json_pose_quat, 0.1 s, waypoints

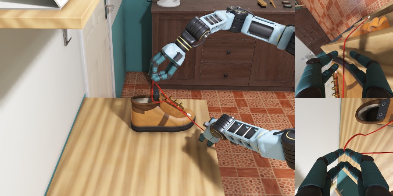R 662 -130 304, 69 13 -71, -72 0 -70, 0, tips 18 -7 132, 19 9 132, -19 6 132, -19 -4 132. L 446 -102 48, -1 -75 -67, 60 53 -60, 26, tips 19 21 132, 19 -21 131, -19 -21 131, -19 21 131. Base. Camera 789 982 875, -8 -86 -51, -100 9 0
{"right": {"position": [0.662, -0.130, 0.304], "rotation": [0.308, -0.672, 0.635, -0.223], "gripper": 0.000, "thumb": [0.018, -0.007, 0.132], "index": [0.019, 0.009, 0.132], "middle": [-0.019, 0.006, 0.132], "ring": [-0.019, -0.004, 0.132]}, "left": {"position": [0.446, -0.102, 0.048], "rotation": [0.126, 0.288, 0.866, -0.389], "gripper": 0.026, "thumb": [0.019, 0.021, 0.132], "index": [0.019, -0.021, 0.131], "middle": [-0.019, -0.021, 0.131], "ring": [-0.019, 0.021, 0.131]}, "base": [0.000, 0.000, 0.000]}

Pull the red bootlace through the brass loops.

{"right": {"position": [0.663, -0.131, 0.304], "rotation": [0.305, -0.678, 0.630, -0.224], "gripper": 0.001, "thumb": [0.019, 0.013, 0.123], "index": [0.019, -0.019, 0.118], "middle": [-0.019, -0.018, 0.118], "ring": [-0.019, 0.020, 0.117]}, "left": {"position": [0.447, -0.117, 0.037], "gripper": 0.025, "middle": [-0.019, -0.022, 0.131]}}
